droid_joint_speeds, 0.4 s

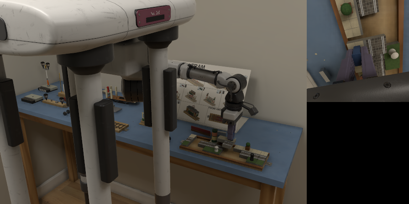R joints -27 86 96 125 -84 -88 -8, 556 -226 65, -1 1 -100, -100 0 1, 13. Torso joints 677. Base. Camera -561 -545 655, 79 49 -36, 52 -86 -2

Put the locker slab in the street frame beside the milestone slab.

[0.00, -0.01, 0.01, 0.00, 0.01, 0.01, 0.00, 1.00, 0.000, 0.000, 0.000, 0.000]
